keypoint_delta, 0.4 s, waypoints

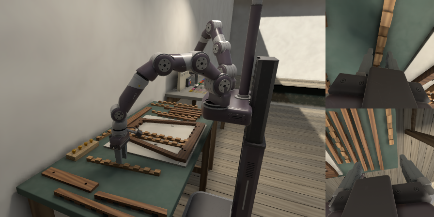R 263 339 1602, 0 100 0, 39 0 92, 94. L -183 517 782, 1 100 0, 29 0 96, 34. Base. Camera 566, 0 33 94, 100 -1 0

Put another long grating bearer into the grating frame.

R499500500 L500535500499501499499501499 B500500500
